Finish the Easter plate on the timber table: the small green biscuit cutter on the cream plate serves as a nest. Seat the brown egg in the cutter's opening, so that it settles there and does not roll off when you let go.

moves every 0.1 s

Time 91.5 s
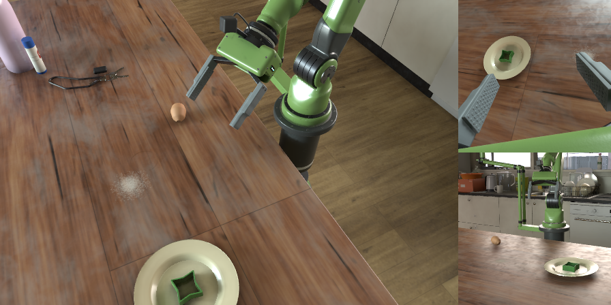C549 R491613375444559442427500569104

hold
R499501501
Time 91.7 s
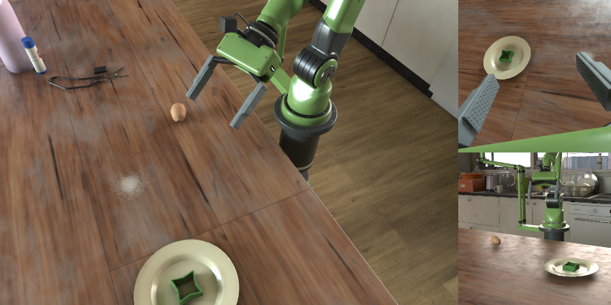C549 R491613375444559441427500569104

R497502502
R495504504
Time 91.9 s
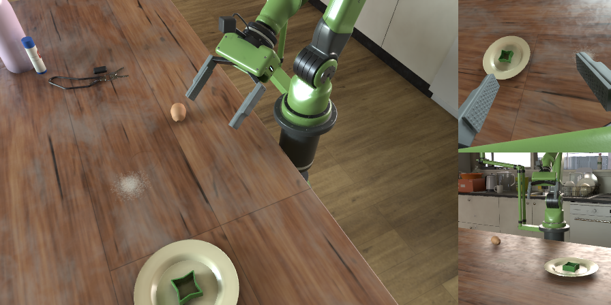C549 R490614376444559441428500569104

R492505505
R491506507501499499500
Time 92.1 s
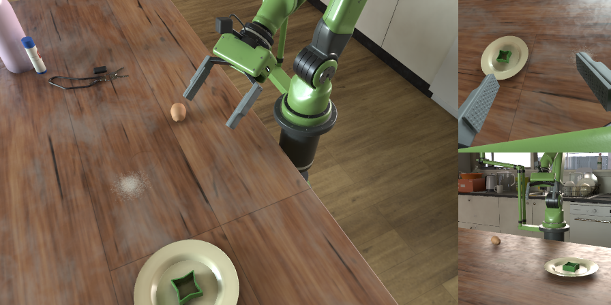C549 R489615377444559441427500569104

R489507508
R488508510
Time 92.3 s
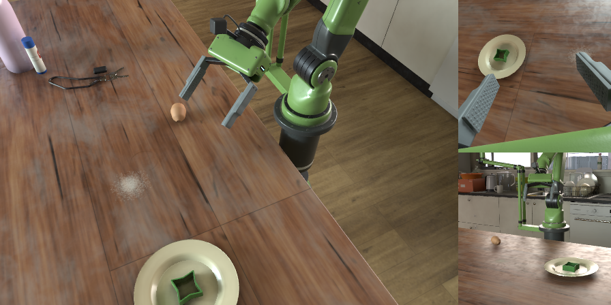C549 R487616378445560441427500568104

R486510513
R484512517501499500500
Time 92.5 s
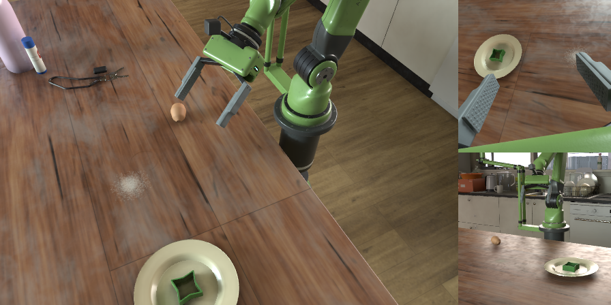C549 R484618381445560441427500568104

R482515520
R481518524501499499500
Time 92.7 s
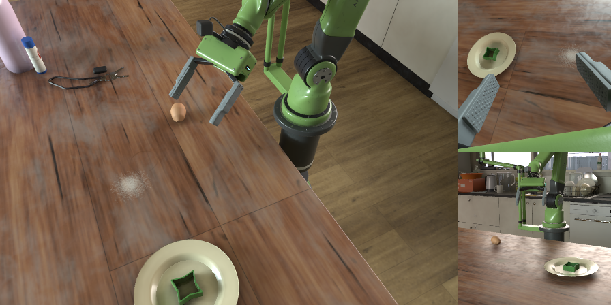C549 R480621385446560441426500567104

R481521529502499499500
R480525534502498499500
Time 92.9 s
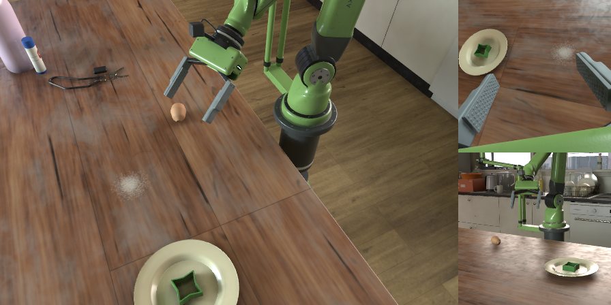C549 R476626391447561441426500567104

R480527538502498499500
R481529542502498499500
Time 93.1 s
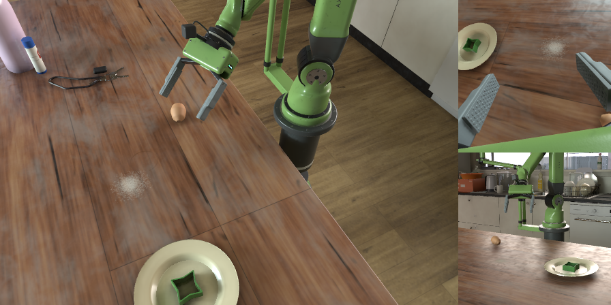C549 R473631399449562441425500566104

R483530544502498499500
R485531545502498499500
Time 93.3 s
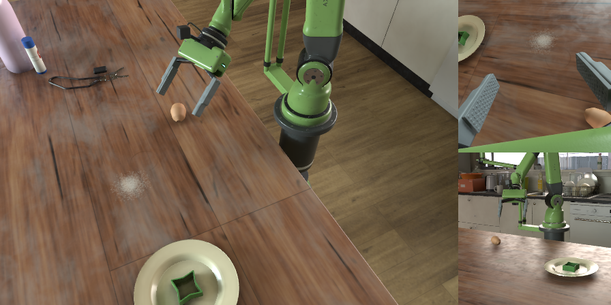C549 R469637408450563441423500564104

R487531545503498499500
R490533545503499498500
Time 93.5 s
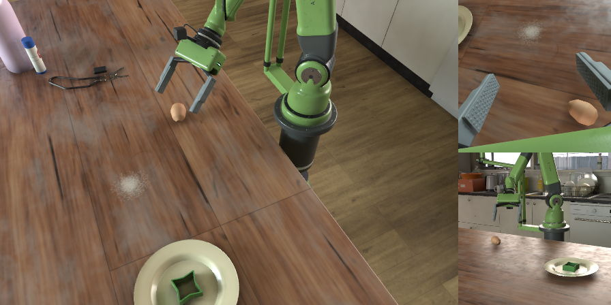C549 R467643417451564441423500563104

R492534545503499498500
R494533542502498498500
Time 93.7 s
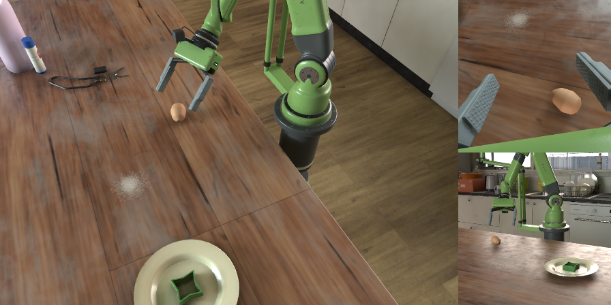C549 R466650425453566441422500563104

R497531538502498498500
R499527531503498499500
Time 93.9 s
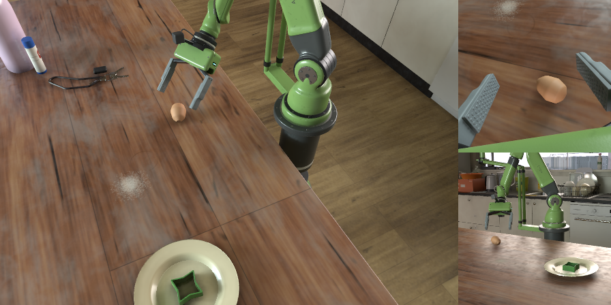C549 R465656433455567441421501561104

R500522523503499499500
R500514513502499499500
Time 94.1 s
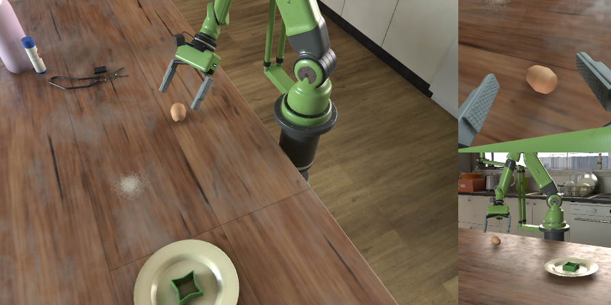C549 R465660437455568442420500561104

R500507506
hold
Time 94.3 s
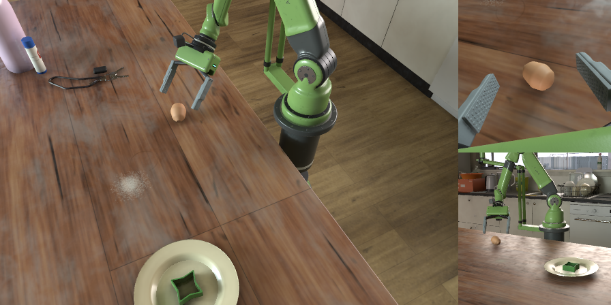C549 R465661437456568442420500560104

hold
hold
R498507497500500500473
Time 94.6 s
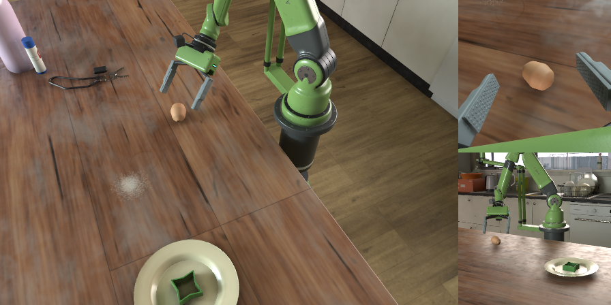C549 R465661437456568442420500560104

R497514495
R495519492
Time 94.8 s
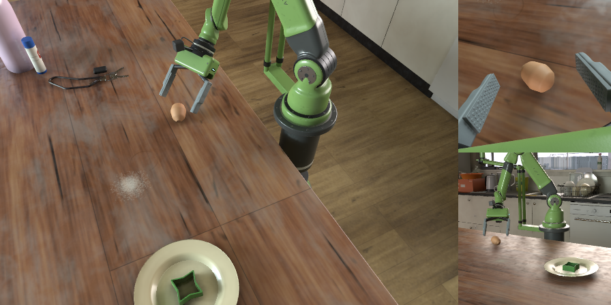C549 R464664436456568442420500560098

R495520492
R495520492
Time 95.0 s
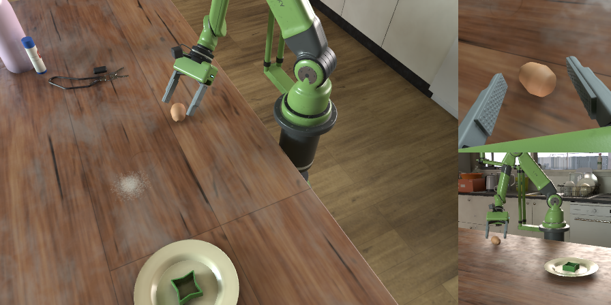C549 R463668435456568442420500560077

R495518493
R496513495
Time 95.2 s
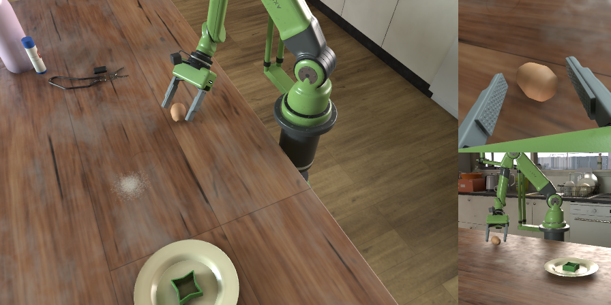C549 R462671433456568442420500560077

R497509497
hold
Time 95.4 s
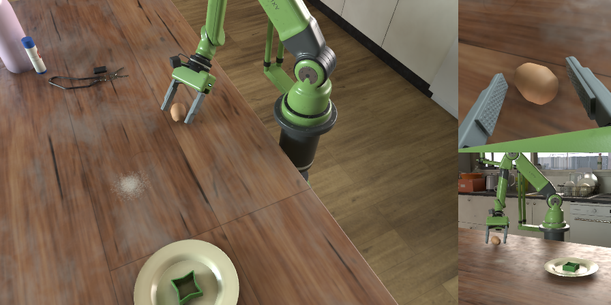C549 R462673433456568442420500560077

R499502499
hold
R500500500500500500471
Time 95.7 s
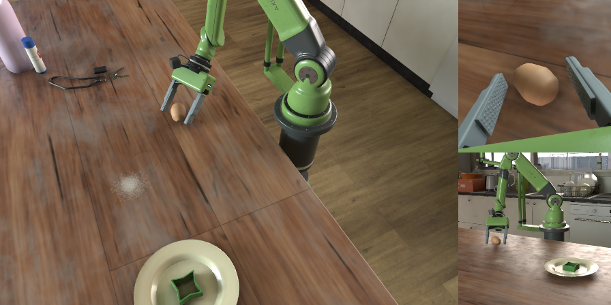C549 R462673433456568442420500560077

hold
hold
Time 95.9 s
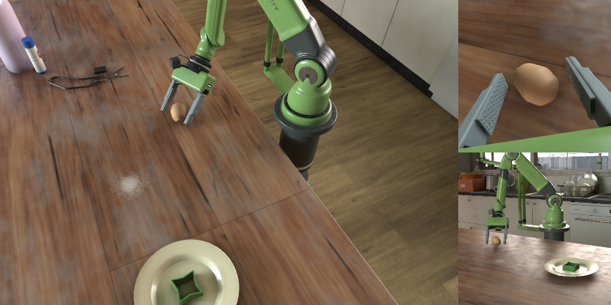C549 R462673433456568442420500560074

hold
hold
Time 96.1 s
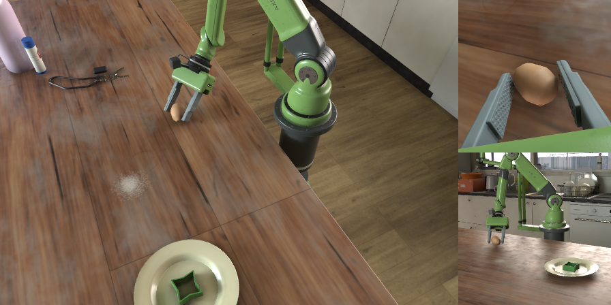C549 R462673433456568442420500560050

hold
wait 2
R501493494500500500494
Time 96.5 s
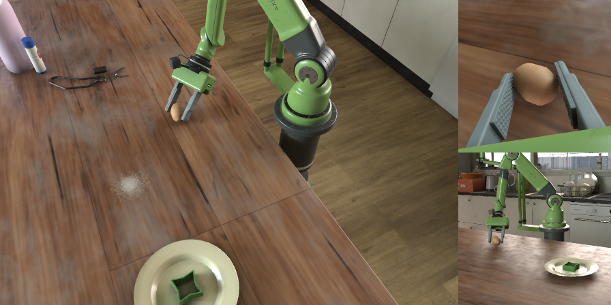C549 R462673433456568442420500560050

R502486486
R503479472500496500500
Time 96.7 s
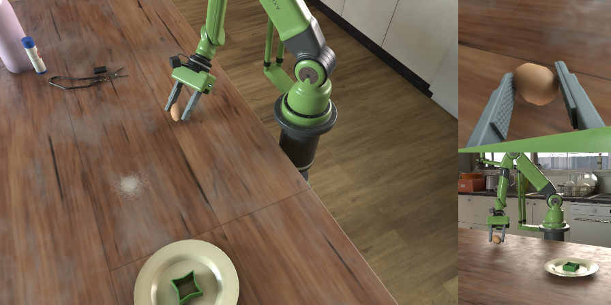C549 R462671430456568442420500560050

R505478459499492500500
R507479448499488500500
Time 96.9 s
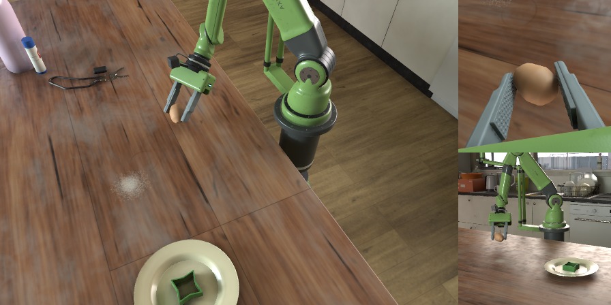C549 R463666423459569440417500556049

R509483442498486500500
R510486439498485500500
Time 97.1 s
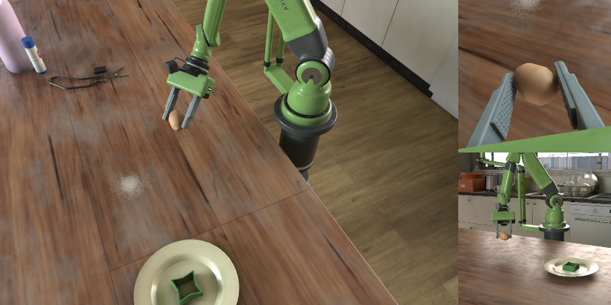C549 R464663412465568436413500549049

R510489437498485501500
R510492437498486501500
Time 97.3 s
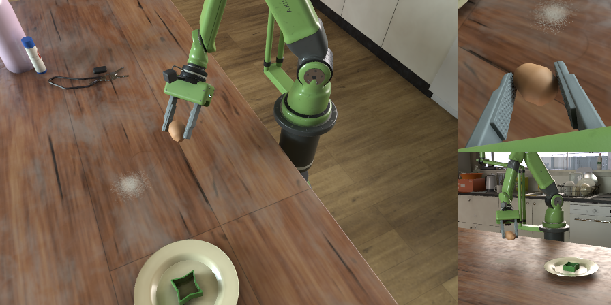C549 R466661400471568432408501540049

R509494437498486500500
R509495437498485500500
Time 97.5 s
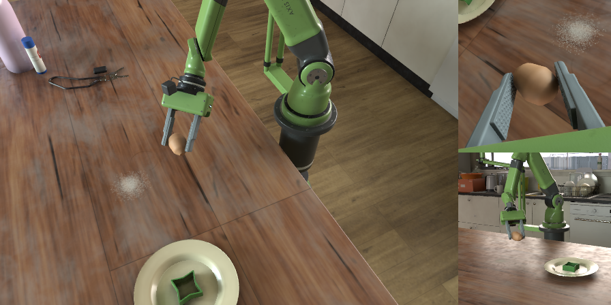C549 R468659387477567429405501531049

R509496438498485500500
R510498437498485501500
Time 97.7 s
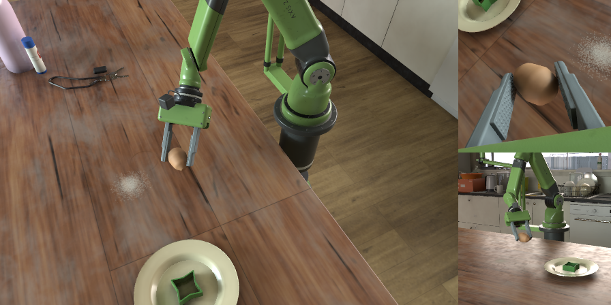C549 R470659375485566427402501521049

R510499438498486500500
R509500437498486500500
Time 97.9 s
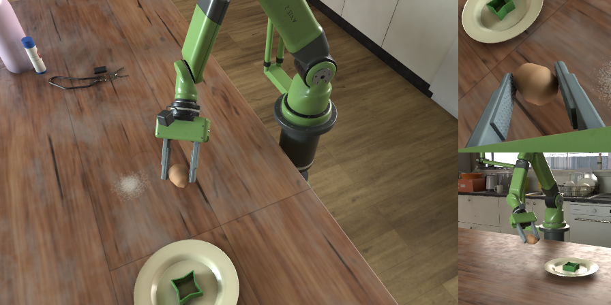C549 R472658363492566425401501511049

R509501438499486500500
R509503439499486501500
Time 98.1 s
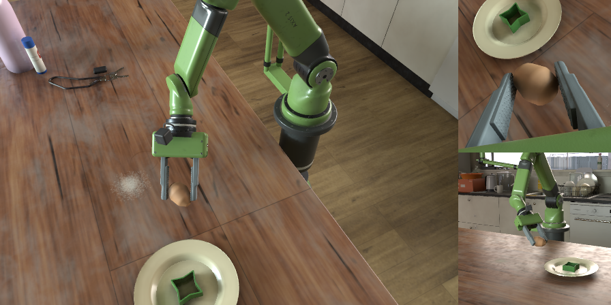C549 R474659351499565424400501502049

R510504438498485500500
R509506439498485500500
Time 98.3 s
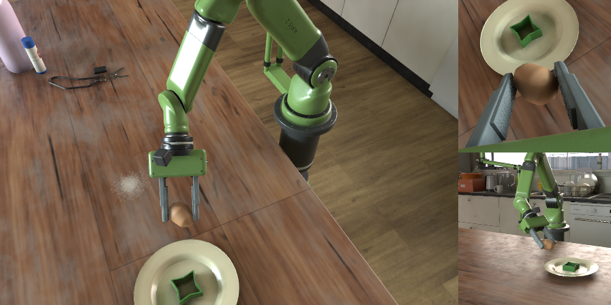C549 R476659339506565424400501492049

R509507440498486500500
R508508446498487500500
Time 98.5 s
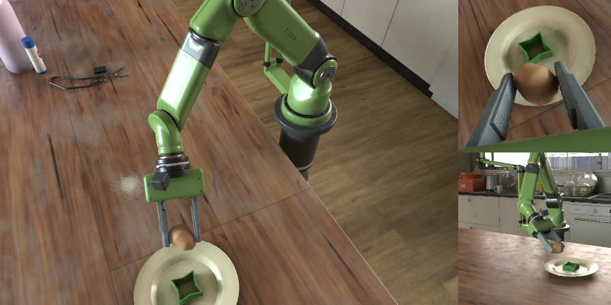C549 R478661327514564425402501482049

R507508453499489500500
R504508464499491501500
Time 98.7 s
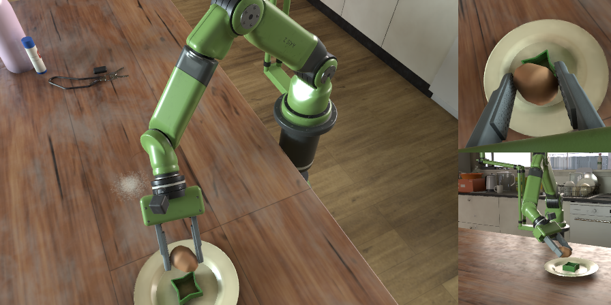C549 R479662319519563425403501476049

R503507474499494501500
R501505487
